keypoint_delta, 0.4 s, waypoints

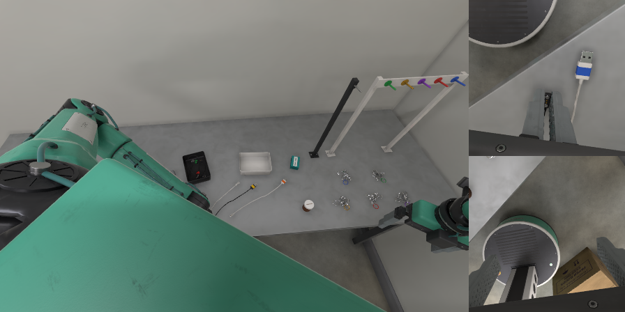R 433 531 130, 0 100 1, 87 1 -49, 110. L -113 771 212, 1 100 -1, -77 1 63, 7. Head 29 55. Camera 800, 0 82 57, 100 0 0

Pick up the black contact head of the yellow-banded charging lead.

R501500500 L571385569505499495495500503
